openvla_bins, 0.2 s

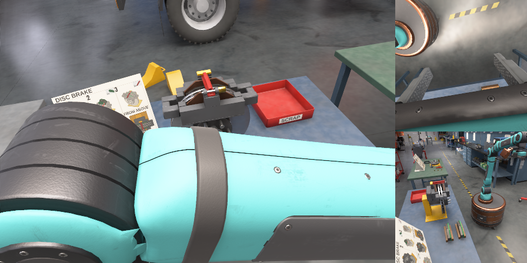R -52 200 300, 10 74 67, -98 18 -6, 110. Base. Camera 861, -10 -74 -67

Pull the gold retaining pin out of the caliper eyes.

128 128 128 128 128 128 255 128 128 128
